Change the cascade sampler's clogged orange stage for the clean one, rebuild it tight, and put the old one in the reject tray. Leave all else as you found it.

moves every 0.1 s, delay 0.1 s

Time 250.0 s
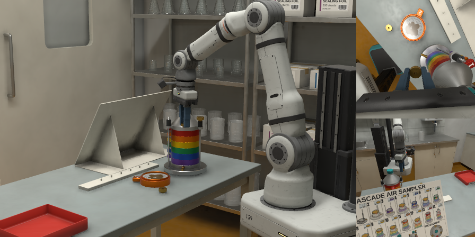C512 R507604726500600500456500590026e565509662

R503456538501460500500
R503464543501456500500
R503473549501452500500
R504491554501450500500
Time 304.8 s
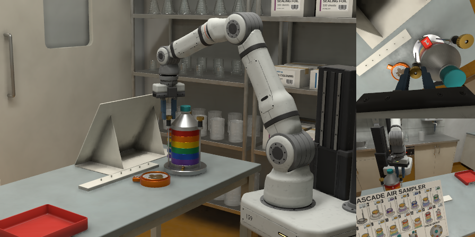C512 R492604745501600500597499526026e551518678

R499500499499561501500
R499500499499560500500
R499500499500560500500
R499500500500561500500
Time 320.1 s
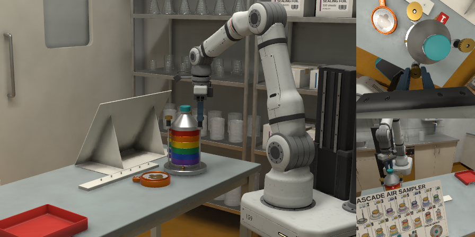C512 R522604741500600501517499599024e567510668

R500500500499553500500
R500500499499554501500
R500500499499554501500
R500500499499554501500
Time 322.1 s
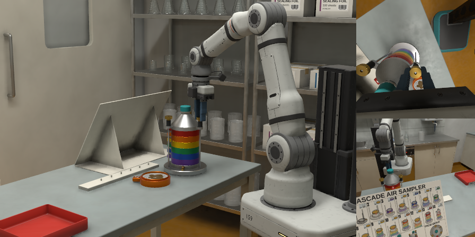C512 R522604741500600500548500412025e567510668

hold
hold
hold
hold
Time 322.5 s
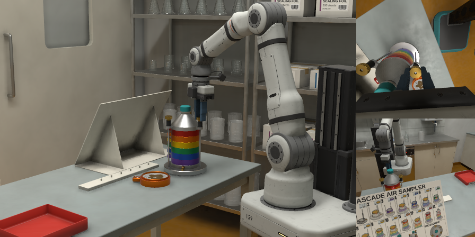C512 R522604741500600500551500414025e567510668

R500500500500500500511
hold
hold
hold
R500494500
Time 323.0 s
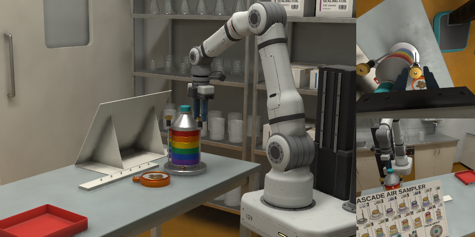C512 R522605741500600500551500414036e567510668

R500484500
R502476501500492500500
R504473503500480500500
R506477507500466500504
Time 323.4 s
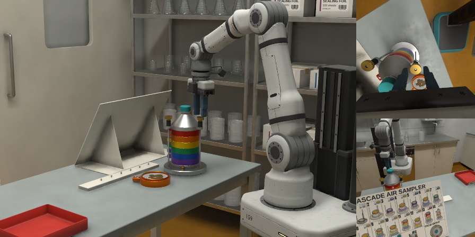C512 R522599741500600500554500416036e568509666

R506486510500454500500
R505494511500448500500
R503497511500446500500
R501498511500445500500
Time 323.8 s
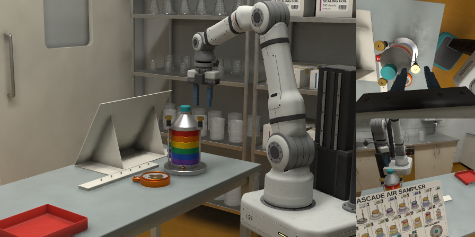C512 R524592745500600500593500463040e569509667

R499498512501445500500
R498499512501445500500
R497499511501445500500
R495500511500445500500
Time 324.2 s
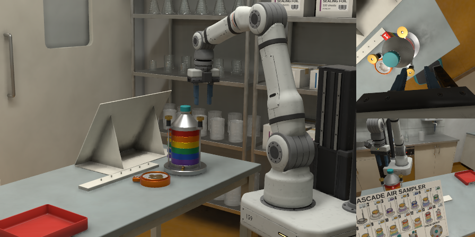C512 R524591750500600500591500541040e568510670

R494500512500445500500
R493502512501445500500
R493502512501445500500
R492501511501445500500
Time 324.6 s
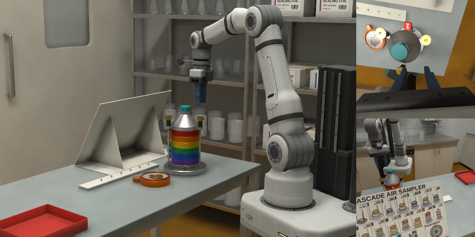C512 R522591755500600500533500594040e566512675

R492501511500446500500
R491502512500446500500
R491503512501445500500
R490503512501445500500
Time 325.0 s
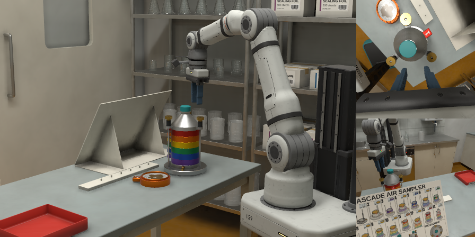C512 R518592759500600500455500589040e563515680

R490502511501445501500
R489503512500445501500
R489503512500445500500
R490506510501452500500
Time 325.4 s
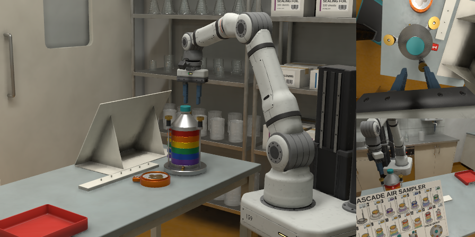C512 R514593764500600500404500529040e559518685

R493510508501463500500
R496510505500477500500
R497506502500490500500
R499502500
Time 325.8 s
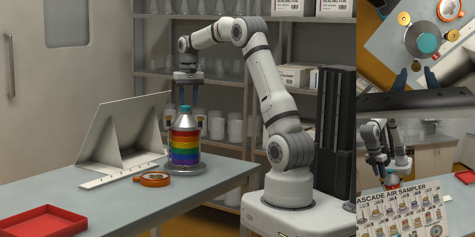C512 R511597768501600500404501474040e556521689

hold
hold
R500507500500500501496
R500514500
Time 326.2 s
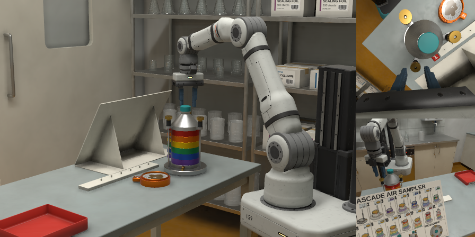C512 R511597768501600500404501472040e556521689

R500516500500501500500
R500514500
R500508500
hold
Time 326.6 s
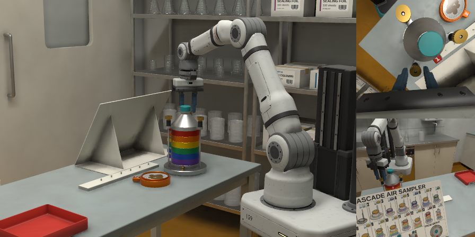C512 R510603768500600500404500472036e556522690

hold
R500500500500500500464
hold
hold
hold
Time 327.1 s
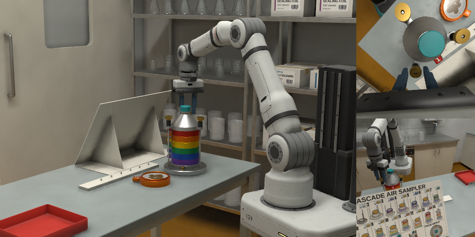C512 R511604768500600500404500472031e556522690

hold
hold
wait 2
R500500499500522500500
R500500499500544500500
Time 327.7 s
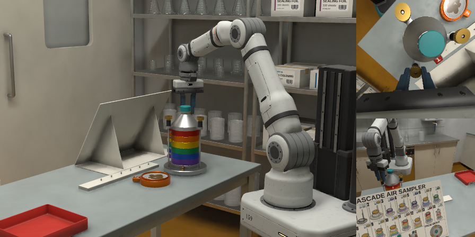C512 R511604768500600500403500475025e556522690

R500500499499553500500
R500500499499554500500
R500500499499555500500
R500500499499555500500
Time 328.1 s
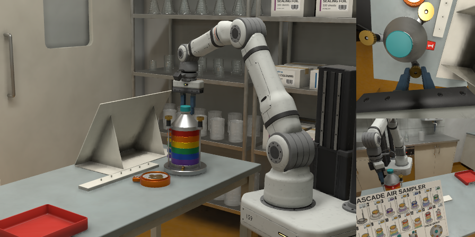C512 R511604768500600500414500550025e556522690

R500500500499554500500
R500500500499554500500
R500500500499555500500
R500500500499555500500
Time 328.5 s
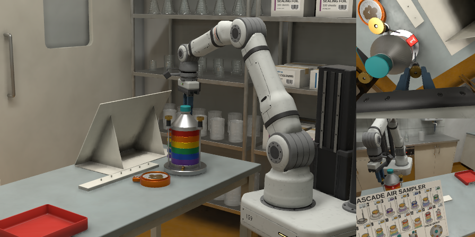C512 R511604768500600501475499597025e556522690

R500500500498555500500
R499500500498555500500
R500500500499555501500
R500500500499552501500
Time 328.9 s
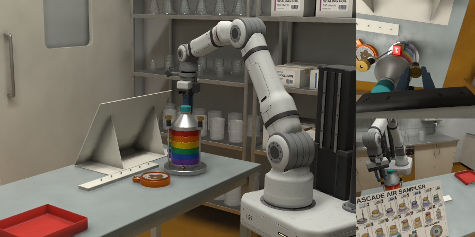C512 R511604768500600500552499585025e556522690

R500500500499540501500
R500500500499528500500
R500500500499521500500
R500500501500519501500
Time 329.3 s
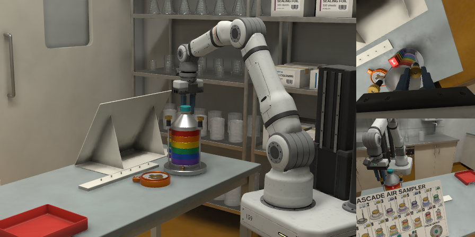C512 R511604768500600500588500548026e556522690

R500500501500519501500
R500500501500519500500
R500500501500519500500
R500500501500519500500
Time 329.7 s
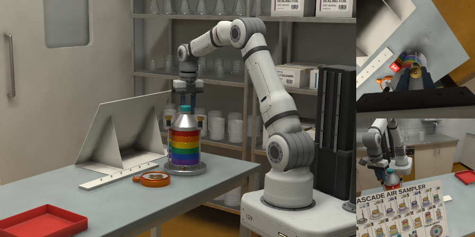C512 R511604768500600500597500523026e556522690

R500500501500519500500
R500500501500519500500
R500500501500519500500
R500500501500519500500
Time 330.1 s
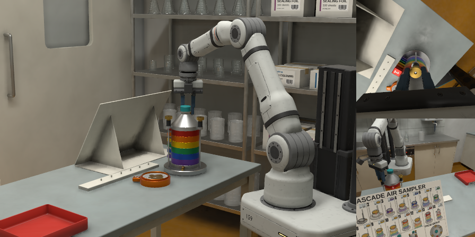C512 R511604768500600500600500497026e556522690

R500500501500517500500
R500500501500515500500
R500500501500513500500
R500500501500513500500
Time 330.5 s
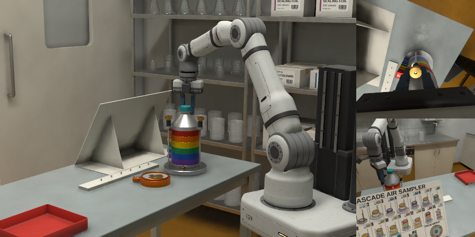C512 R511604768500600500597500475026e556522690

R500500501500513500500
R500500501500513501500
R500500500500513501500
R500500500500514500500
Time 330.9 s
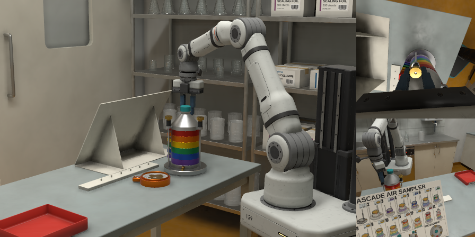C512 R511604768500600500591500459026e556522690

R500500500500514500500
R500500500500513500500
R500500500499513500500
R500500500499515500500
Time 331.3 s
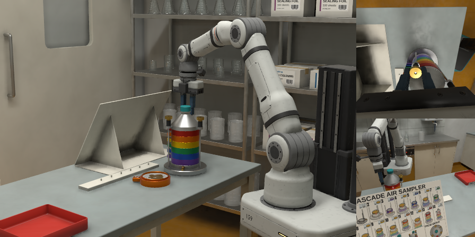C512 R511604768500600500582500443026e556522690

R500500500500523500500
R500500500500529500500
R500500500500521500500
R500500500500509500500
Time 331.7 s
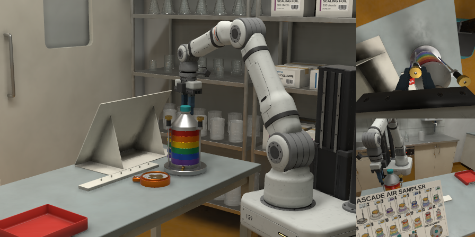C512 R511604768500600500559500419026e556522690

hold
hold
R500500500500513500500
R500500500500527500500
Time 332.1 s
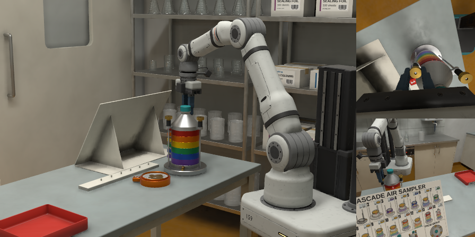C512 R511604768500600500555500416025e556522690

R500500500500533500500
R500500500500533500500
R500500500500522500500
hold
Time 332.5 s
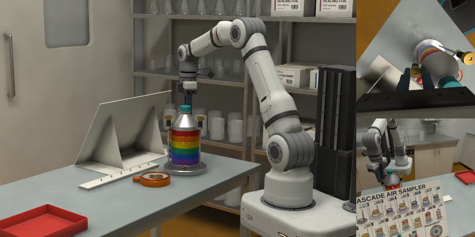C512 R511604768500600500514500401024e556522690

hold
hold
R500500500500501500512
hold
hold
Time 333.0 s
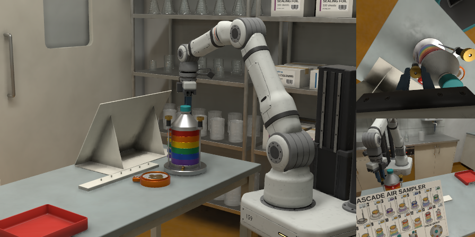C512 R511604768500600500511500401028e556522690

R500499500500501500500
R500493500
R500483500
R497474502
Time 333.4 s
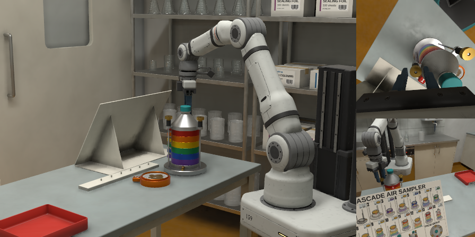C512 R511603768500600500510500400036e556522690

R490470506500501500500
R478474502500502500534
R463481492500504500500
R454488477500505500500
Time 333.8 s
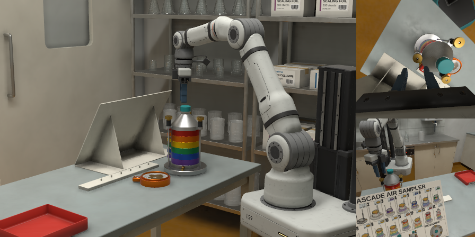C512 R504591769500600500508500400042e554523690

R453495464499505500500
R458502456500504500500
R462510452500505500500
R466521453500505501500
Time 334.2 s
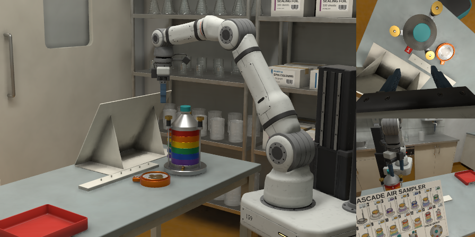C512 R485590754500600501501501400070e547523685

R470531456499505501500
R476539459499505500500
R480545462500505500500
R483549465500504500500
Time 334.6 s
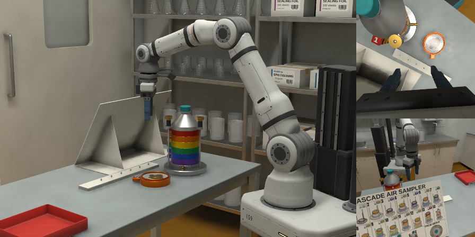C512 R473604735500600500493500400070e542521678

R486550466500504500500
R487551469500504500500
R488550470500504501500
R491543476499504501500
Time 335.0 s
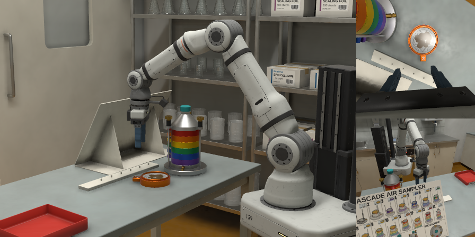C512 R467626721500600501487501401070e536523674

R495532486
R498519494
R500508498500500500500
hold
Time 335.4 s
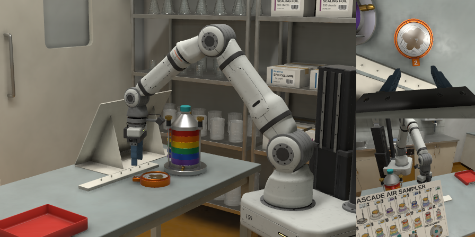C512 R465638715500600500484500401070e531527675

hold
R500509500500500500466
R500519500
R499528500
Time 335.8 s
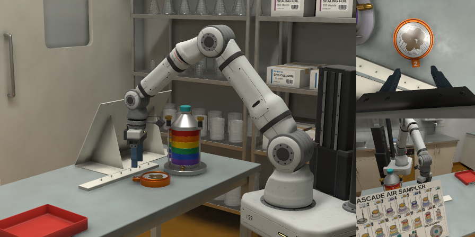C512 R465641715500600500484500401070e530527675

R499532500
R500529500
R500521500
R500510500
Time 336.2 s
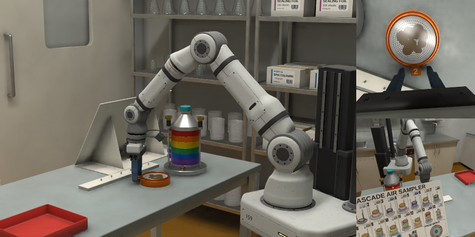C512 R465653715500600500484500401047e525533678

hold
hold
R501499500500500500464
hold
hold
